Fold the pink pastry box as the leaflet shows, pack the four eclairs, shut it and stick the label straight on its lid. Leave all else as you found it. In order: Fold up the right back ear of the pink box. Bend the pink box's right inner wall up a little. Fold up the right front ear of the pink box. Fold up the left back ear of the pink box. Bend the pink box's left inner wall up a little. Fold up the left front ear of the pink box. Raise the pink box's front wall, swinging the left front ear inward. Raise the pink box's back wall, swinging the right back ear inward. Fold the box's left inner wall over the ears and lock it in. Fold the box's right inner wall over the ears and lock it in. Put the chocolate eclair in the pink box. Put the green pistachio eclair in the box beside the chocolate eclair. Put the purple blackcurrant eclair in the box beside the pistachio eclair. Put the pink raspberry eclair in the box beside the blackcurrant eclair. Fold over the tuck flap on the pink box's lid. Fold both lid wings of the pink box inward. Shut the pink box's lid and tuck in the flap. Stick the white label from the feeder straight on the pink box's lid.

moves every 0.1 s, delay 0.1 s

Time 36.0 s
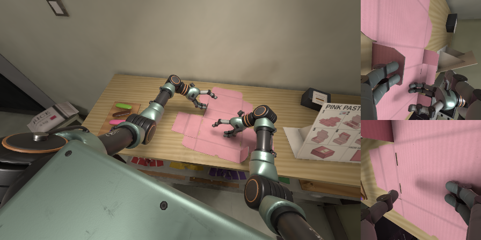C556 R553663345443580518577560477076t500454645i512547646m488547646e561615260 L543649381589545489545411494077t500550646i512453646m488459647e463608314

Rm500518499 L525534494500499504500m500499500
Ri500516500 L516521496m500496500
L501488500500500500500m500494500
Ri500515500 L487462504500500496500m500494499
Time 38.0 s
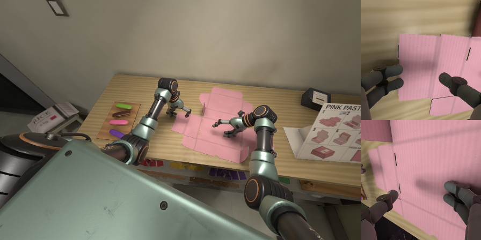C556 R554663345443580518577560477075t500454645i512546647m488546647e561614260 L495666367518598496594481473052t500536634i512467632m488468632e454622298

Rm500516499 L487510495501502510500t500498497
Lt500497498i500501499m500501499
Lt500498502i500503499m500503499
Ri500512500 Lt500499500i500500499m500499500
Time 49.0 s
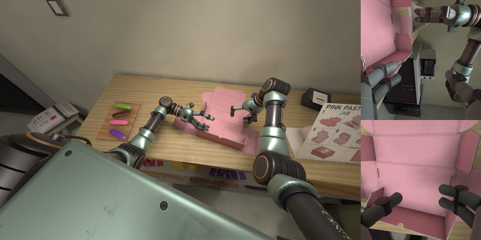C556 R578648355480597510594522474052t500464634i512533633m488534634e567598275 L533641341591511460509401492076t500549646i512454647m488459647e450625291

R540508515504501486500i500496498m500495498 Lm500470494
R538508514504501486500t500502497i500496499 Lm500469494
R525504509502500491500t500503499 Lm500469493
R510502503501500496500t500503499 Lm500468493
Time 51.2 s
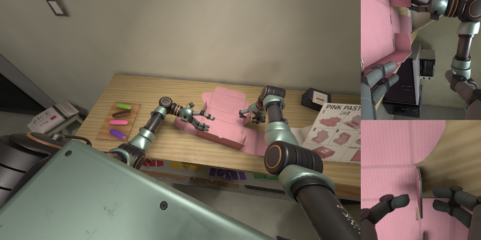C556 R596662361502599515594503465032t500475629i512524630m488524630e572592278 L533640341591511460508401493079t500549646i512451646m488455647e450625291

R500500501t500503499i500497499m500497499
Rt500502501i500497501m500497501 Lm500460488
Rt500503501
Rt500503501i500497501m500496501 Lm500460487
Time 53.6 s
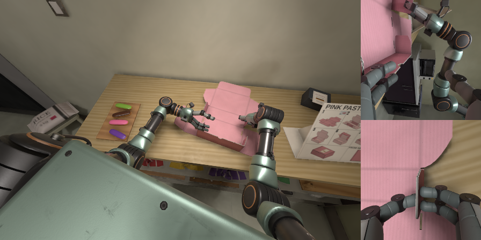C556 R593660357510584554595508470000t500490630i512506631m488506630e558621251 L533640341591511461509401493080t500549646i512451646m488453647e450625291

R490512482516496499500
R489517478511497499500 Lm500461487
R489523477
R491528481500499501500
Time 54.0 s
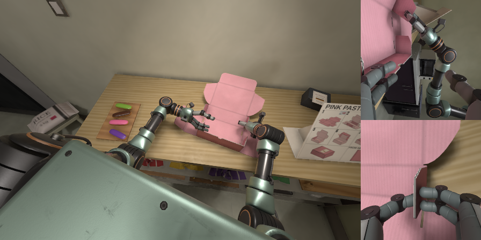C556 R590661351509570571596512476000t500489630i512506629m488506630e553627237 L533640341591511461509401493080t500549646i512451647m488452647e450625292

R492531485
R494531490500499500500 Lm500463487
R496526496504499498500 Li500492499
R498520500508499496500
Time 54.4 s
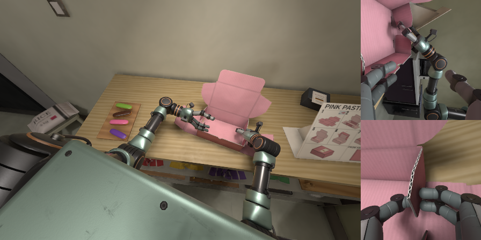C555 R588668345510567573596512476000t500489630i512506627m488505630e550629230 L533640342591511461509401493080t500549646i512452647m488451647e450625293

R499516503509500496500t500513491i500491499 Lm500464488
R499513505507500496500 L496516501496502499500i500493499
R499511505503499498500 L495505504496504499500
L493495510497506500500t500499500i500499500m500489498
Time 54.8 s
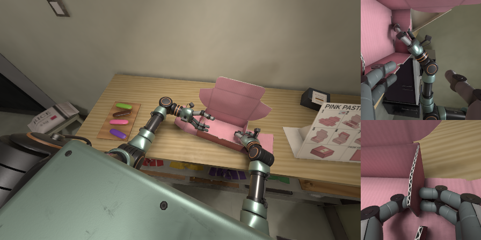C555 R588670345514557581597509477000t500489630i512506628m488505630e548630226 L533640342591511460509401494082t500549646i512450647m488449647e450625294

R499512505 L490487515499506502500t500495500i500507500m500507500
Ri500491496 L488484517502504506500t500489500i500513501m500521502
L488488515505500511500t500481498i500517499m500526501
L487495513507498516500t500504500i500502500m500503501
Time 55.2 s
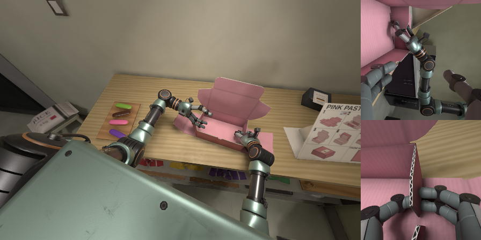C556 R588670344514558580597509477000t500490629i512505629m488505630e548630224 L529635345587518454516402492071t500542646i512456647m488452646e449621298

L486498513508497517500t500508500i500498499m500501499
L486499514508497517500t500509501i500497497m500500497
L486500514508497517500t500501500i500499500m500502500
L487501513508497517500t500492500i500504501m500505501
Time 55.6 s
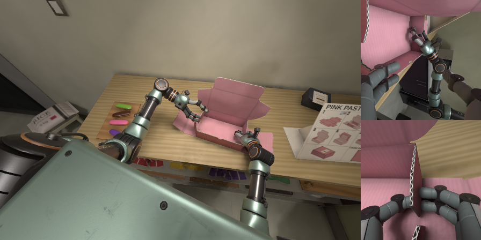C556 R588670344513558580597509477000t500490629i512505629m488505630e548630225 L522634351582543462539410483070t500545646i512458645m488458645e446620301

L487503513508496518500t500495494i500502496m500503496
L487504513508497518500t500496500i500503499m500503499
L486506513508497518500t500503498i500499497m500499497
L486509513508498518500t500499493i500502493m500502493
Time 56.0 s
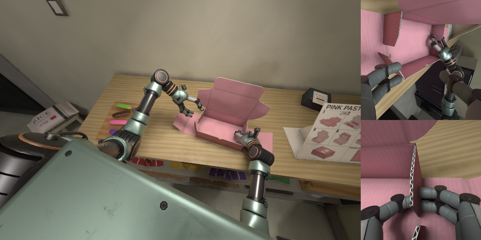C556 R588670344514558580597509477000t500490629i512505629m488505630e548630225 L516636357569567472562425475062t500540644i512461643m488461644e447618303

L486512512507499517500t500499493m500502493
L486514512507499518500t500497493i500503493m500503493
L486517511507499518500t500498496i500502496m500502496
L486518511507500518500t500498497i500503496m500503496
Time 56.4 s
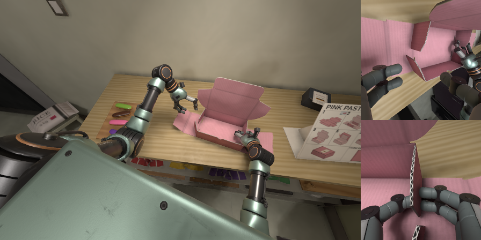C556 R588670344514558580597509477000t500490629i512505629m488505630e548630225 L510641362553582480577443471058t500539637i512464636m488464637e450618304

L485520512507500518500t500498498
L485520512507500519500t500498497i500502496m500502496
L485520511507500519500t500497496i500501498
L487516509506500516500t500498500i500502499m500502499
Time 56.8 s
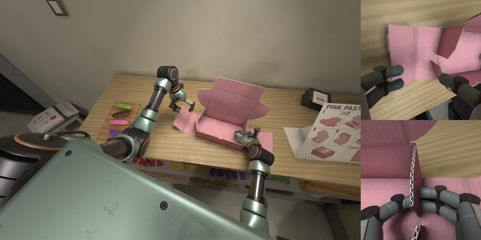C556 R588670344514558580597509477000t500490629i512505629m488505630e548630225 L502650368527596490590472466050t500535632i512468631m488468632e458617304

L494509505t500501501i500500499m500500499
Lt500499500i500501500m500501500
L500500500t500500499i500499500m500499500
Lt500499498
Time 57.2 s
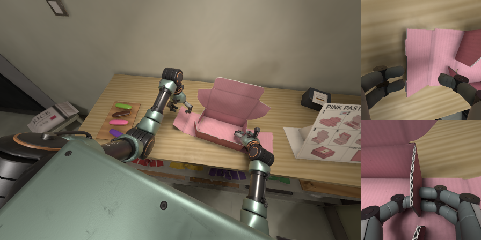C556 R588670344514558580597509477000t500490629i512505629m488505630e548630225 L499654370517598494592482465048t500534631i512468631m488469630e459617303

L504504494
L510513483499500499500
L517519475499500497500
L523519475499500496500
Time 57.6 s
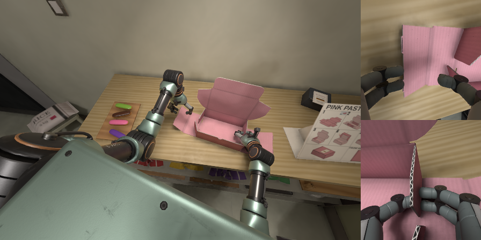C556 R588670344513558580597509477000t500490629i512505629m488505630e548630225 L502657365518598493592481465049t500533630i512468631m488468631e461620298

L530516478498500495500
L534513483498500495500
L529509488498500496500
L516507492
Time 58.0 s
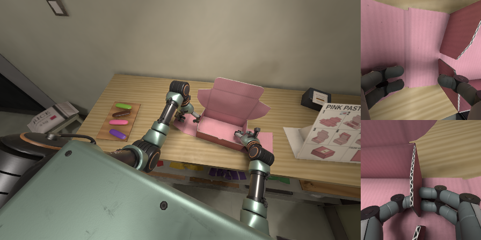C556 R588670344514558580597509477000t500490629i512505629m488505630e548630225 L514663357525596491590474466049t500534630i512468631m488468631e467621292

L498500503t500499500
L481493517502500503500
L469488526503500506500
L465486530503500507500
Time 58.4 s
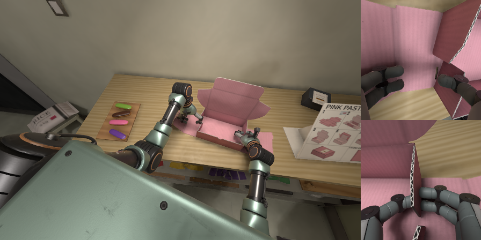C556 R588670344513558580597509477000t500490629i512505629m488505630e548630225 L511662361523597492591476466048t500533630i512468631m488468631e464620296

L472489524502500506500
L486494513
hold
hold
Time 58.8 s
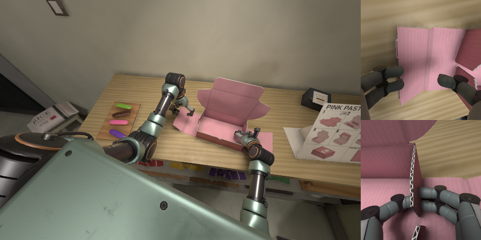C556 R588670344513558580597509477000t500490629i512505629m488505630e548630225 L502659368516598494592483465048t500533630i512468631m488468631e461618301

hold
hold
L500500499
hold
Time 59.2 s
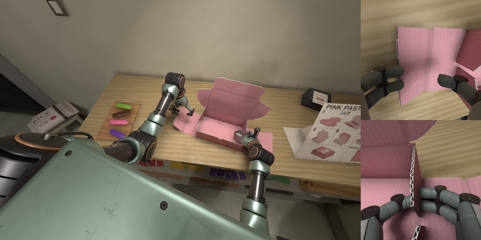C556 R588670344513558580597509477000t500490629i512505629m488505630e548630225 L502659368516598494592483465048t500533630i512468631m488468631e461618301

L501499499
hold
hold
L500500500
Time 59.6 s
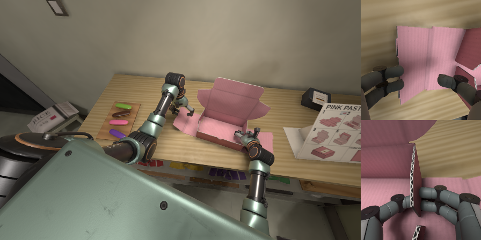C556 R588670344513558580597509477000t500490629i512505629m488505630e548630225 L502658368516598494592483465048t500533630i512468631m488468631e461618301

L496505501500500502500
L487516504502500505500
L484527505502500506500
L490535504
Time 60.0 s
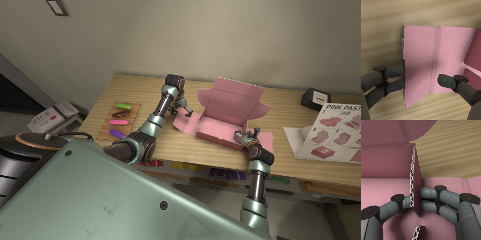C556 R588670344513558580597509477000t500490629i512505629m488505630e548630225 L498664369511599496593488465048t500533630i512468631m488468631e460619300

L502529500500500500500
L516512494499500495500
L526497490498500492500
L528494490496500490500
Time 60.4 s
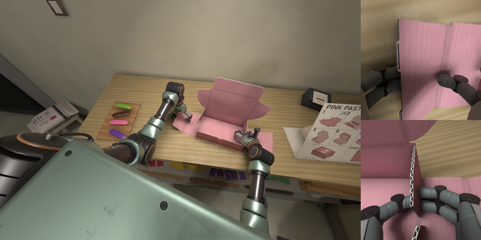C556 R588670344514558580597509477000t500490629i512505629m488505630e548630225 L503671367516599494592483465048t500533630i512468631m488468631e461620299

L527487490497500488500
L526471490500500487500
L529459488503501487500
L535457486504501488500i500501500m500501500
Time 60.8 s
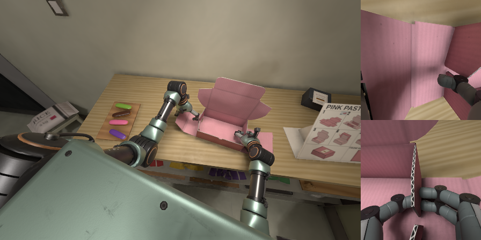C556 R588670344513558580597509477000t500490629i512505629m488505630e549630225 L514660363533594494588467465050t500533630i512466631m488466631e463621296

L539464484503501488500i500502500
L542473483501502485500i500504499m500504500
L542481483499503481500m500504500
L539489484498503480500i500501500
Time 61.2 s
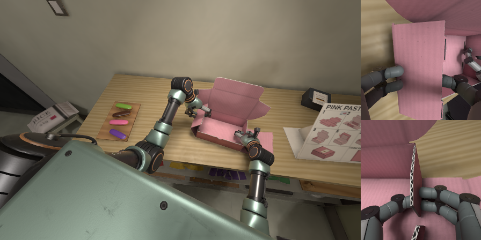C556 R588670344514558580597509477000t500490629i512505629m488506631e548630225 L530648357552585495578451462048t500533630i512468631m488468630e468621291

L531495487498502483500m500502501
L517498493
L506498498501500497500i500501500m500505501
L494494503504499501500t500494499i500505499m500507500
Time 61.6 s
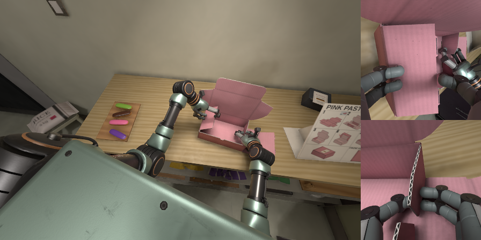C556 R588670344513558580597509477000t500490629i512506629m488506631e549630225 L538645353563577493570440461048t500533630i512468631m488468630e469622288

L485489506507498503500t500490497i500508497m500508498
L481487507507497505500t500486495i500512496m500511497
L480487507507497506500m500510498
L481486508507498505500t500492497i500508498m500509498
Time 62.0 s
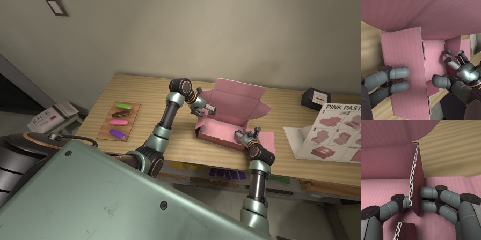C556 R588670344513559580597509477000t500490629i512506629m488506631e549630225 L531640356558581503575449458025t500521626i512479627m488478628e467623287

L482486507507498505500t500497500i500504500m500505500
L482486507508498506500t500499502i500502502
L482487507508498506500t500498501i500503501m500503501
L482487507507498506500t500496500i500505500m500504500
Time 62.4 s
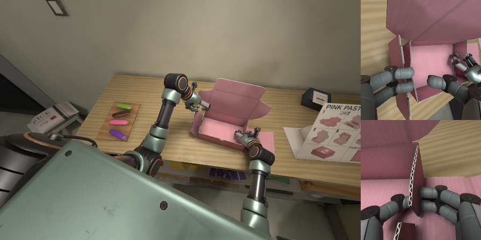C556 R588670344513559580597509477000t500490629i512506629m488506631e548630225 L523635360551585514579460455017t500517627i512483628m488483628e465624287

L485489506505498505500t500494499i500506499m500505500
L492493504t500503503i500497503m500498503
Lm500496503
hold
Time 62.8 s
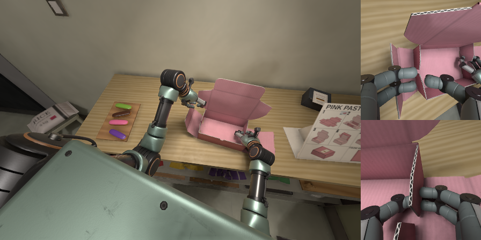C556 R588670344513559580597509477000t500490629i512506629m488506631e549630225 L519632361547586519582465454015t500517628i512484630m488484630e465623288

hold
L486506505501501496500t500498500i500501500m500501500
L472513511501502492500t500495499i500503499m500503499
L464521513500502490500t500498500i500501500m500501500
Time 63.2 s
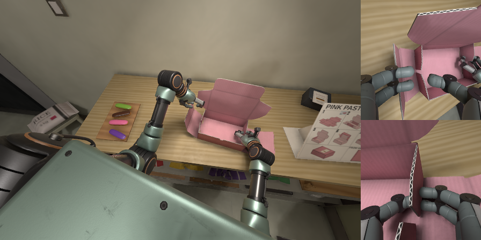C556 R588670344513559580597509477000t500490629i512506629m488506631e548630225 L513634364552583519579462453016t500517629i512483631m488483630e453625290

L465529513500502491500t500496498i500503498m500503498
L477540508500501494500t500499501i500503501m500503501
L490547503t500499500i500502500m500501500
L503544499500501499500t500502501i500499501m500499501
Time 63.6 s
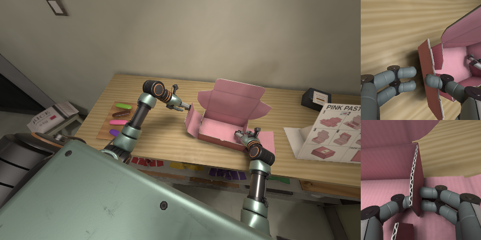C556 R588670344513559580597509478000t500490629i512506629m488506631e549630225 L504650367559578518575454452011t500514629i512486630m488486630e436625288

L511533497501501499500t500505501i500497500m500497500
L515517496501501498500t500506501
L517501496500501497500t500507501i500496500m500496500
L519492496500501497500t500507501i500496500m500496500
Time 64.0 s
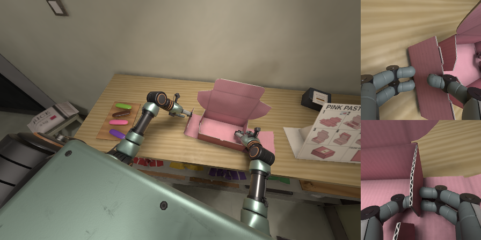C556 R588670344513559580597509477000t500490629i512506629m488506631e549630225 L509658366562576517572452450019t500520629i512483631m488483630e440627285

L521489495501502496500t500506501
L525490493501502496500t500507501i500496500m500496500
L528492491501502497500t500505500
L532496490502501497500t500507500i500495500m500495500
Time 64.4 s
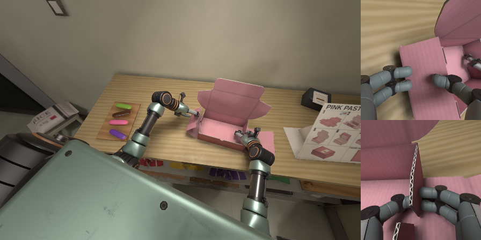C556 R588670344513558580597509477000t500490629i512506629m488506631e549630225 L519654363567573516568449448031t500527630i512479631m488479630e448628283

L534501489502501497500t500504500
L532513486501500500500t500503500i500494500m500492503
L528528484498498504500t500501500i500496500m500490506
L518538486493497507500t500503502i500499500m500489509
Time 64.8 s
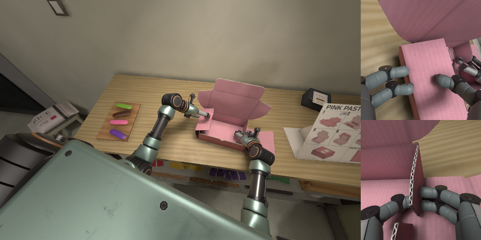C556 R588670345513558580597509477000t500490629i512506630m488506631e549630225 L531657359566573517569450447040t500531629i512473631m488475629e461628277

L507529495491497508500t500500502i500506499m500503501
L499522499492498507500t500499501
L498515500494499504500i500506499m500505499
L499509500497500502500t500497499i500503500
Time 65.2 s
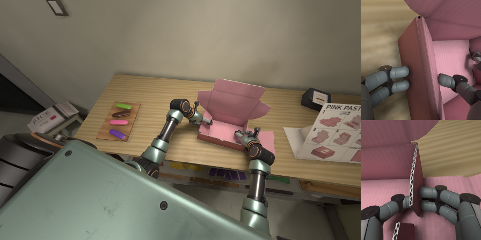C556 R588670344513559580597509477000t500490629i512506630m488506631e549630225 L532666357559580511575451455039t500532631i512476630m488476630e464626279

L499505501
L498503501
L498503502t500497499i500502500m500501500
L497503502t500495497i500505500m500505499
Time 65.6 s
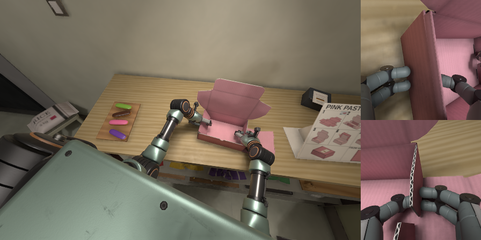C556 R588670344513559580597509477000t500490629i512505630m488506631e549630225 L532668358559580511575451455036t500531630i512477630m488478630e464626280

L497502502t500494497
L497502501t500494498i500505500m500506499
L497502501t500493498i500505500m500505499
Lt500492497m500505499
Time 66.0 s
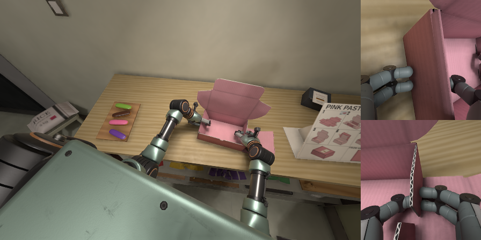C556 R588670344513559580597509477000t500490629i512505629m488506631e548630225 L531669358558580511575452455030t500529629i512481630m488482629e463626280

Lt500490497i500505499m500505499
Li500505499m500505499
Lt500490496
Lt500490496i500505499m500505499
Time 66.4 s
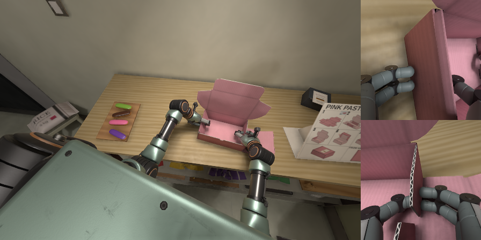C556 R588670345513559580597509477000t500490629i512505629m488506631e548630225 L531669358558581511575452455028t500528629i512482630m488483630e463627280

Li500506498m500506498
Lt500489495
hold
Lt500488495i500506498m500507497
